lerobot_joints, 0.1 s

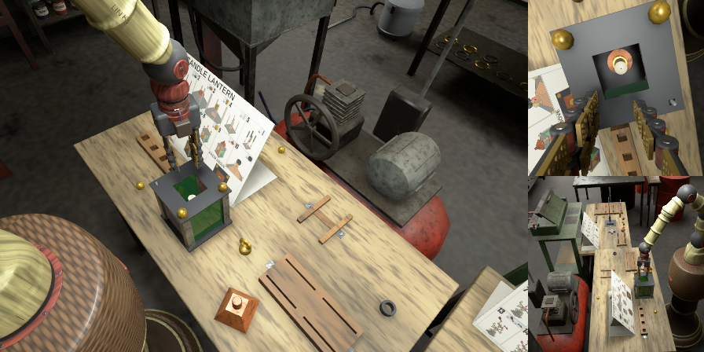R joints -3 1 39 110 0 30 116, 457 21 236, 0 0 -100, -92 40 0, 40. Torso joints 351. Camera 139 -424 863, 51 34 -79, 61 -79 6
{"j1.pos": -2.7, "j2.pos": 1.1, "j3.pos": 38.6, "j4.pos": 110.1, "j5.pos": 0.0, "j6.pos": 30.0, "j7.pos": 116.0, "grip.pos": 30, "t1.pos": 351.5}

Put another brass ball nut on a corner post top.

{"j1.pos": -6.0, "j2.pos": 0.8, "j3.pos": 39.2, "j4.pos": 110.7, "j5.pos": 0.8, "j6.pos": 29.0, "j7.pos": 97.1, "grip.pos": 30, "t1.pos": 351.5}
